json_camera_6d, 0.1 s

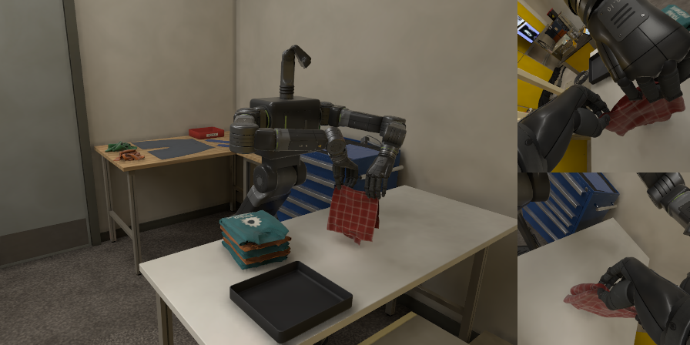R 305 53 1450, -1 96 29, 64 -22 74, 0, tips 16 43 122, 21 57 125, 4 57 124, -12 54 122, -28 55 109. L 405 77 1378, -1 96 29, 64 -21 74, 0, tips 17 -46 121, 21 -59 125, 4 -56 124, -13 -54 122, -28 -56 110. Base. Camera 1482, 2 -96 -29
{"right": {"position": [0.305, 0.053, 1.450], "rotation": [-0.771, -0.198, 0.605, 0.636, -0.219, 0.740], "gripper": 0.000, "thumb": [0.016, 0.043, 0.122], "index": [0.021, 0.057, 0.125], "middle": [0.004, 0.057, 0.124], "ring": [-0.012, 0.054, 0.122], "little": [-0.028, 0.055, 0.109]}, "left": {"position": [0.405, 0.077, 1.378], "rotation": [-0.769, -0.194, 0.609, 0.639, -0.215, 0.739], "gripper": 0.000, "thumb": [0.017, -0.046, 0.121], "index": [0.021, -0.059, 0.125], "middle": [0.004, -0.056, 0.124], "ring": [-0.013, -0.054, 0.122], "little": [-0.028, -0.056, 0.110]}, "base": [0.000, 0.000, 0.000]}

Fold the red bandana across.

{"right": {"position": [0.305, 0.053, 1.450], "rotation": [-0.771, -0.198, 0.605, 0.636, -0.220, 0.739], "gripper": 0.001, "thumb": [0.018, 0.057, 0.116], "index": [0.020, 0.046, 0.121], "middle": [0.004, 0.053, 0.122], "ring": [-0.012, 0.053, 0.122], "little": [-0.028, 0.056, 0.109]}, "left": {"position": [0.405, 0.078, 1.378], "rotation": [-0.769, -0.194, 0.609, 0.639, -0.215, 0.738], "gripper": 0.000, "thumb": [0.018, -0.056, 0.116], "index": [0.020, -0.049, 0.121], "middle": [0.004, -0.053, 0.123], "ring": [-0.013, -0.054, 0.122], "little": [-0.027, -0.057, 0.110]}, "base": [0.000, 0.000, 0.000]}
